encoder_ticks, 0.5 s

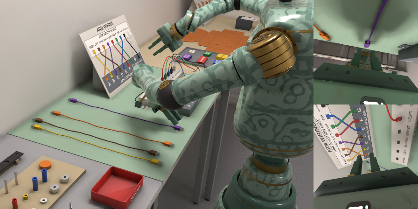R joints 100 51 -106 119 59 -76 15, 565 -220 209, 71 0 -70, -70 -1 -71, 23. L joints 61 3 -73 59 144 -141 -69, 363 19 41, -72 0 -70, -1 -100 1, 26. Torso joints 324. Base. Camera 20 1222 729, 30 -84 -45, -93 -37 7
3185,2633,840,3398,2722,1179,2219,23,2740,2087,1216,2724,3683,444,1263,26,324,0,0,2048

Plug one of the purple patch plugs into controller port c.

3181,2631,839,3395,2718,1182,2218,23,2695,2059,1266,2664,3596,442,1218,26,326,0,0,2048
